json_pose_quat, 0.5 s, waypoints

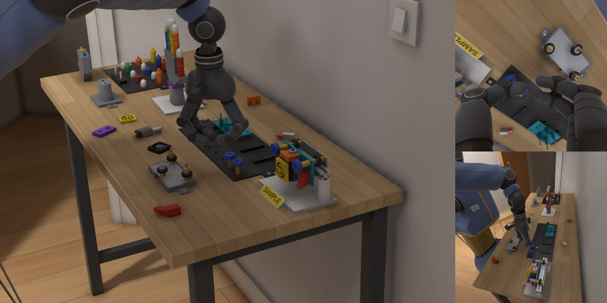R 706 -182 76, 0 0 -100, -79 61 0, 13, tips 0 -19 158, 15 17 160, -15 17 160. Base. Camera 450 -1667 759, 17 89 -42, 98 -21 -5
{"arm": {"position": [0.706, -0.182, 0.076], "rotation": [0.001, -0.439, 0.898, 0.001], "gripper": 0.013, "thumb": [0.000, -0.019, 0.158], "index": [0.015, 0.017, 0.160], "middle": [-0.015, 0.017, 0.160]}, "base": [0.000, 0.000, 0.000]}

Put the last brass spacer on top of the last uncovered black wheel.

{"arm": {"position": [0.766, -0.148, 0.052], "rotation": [0.004, -0.206, 0.979, -0.003]}}
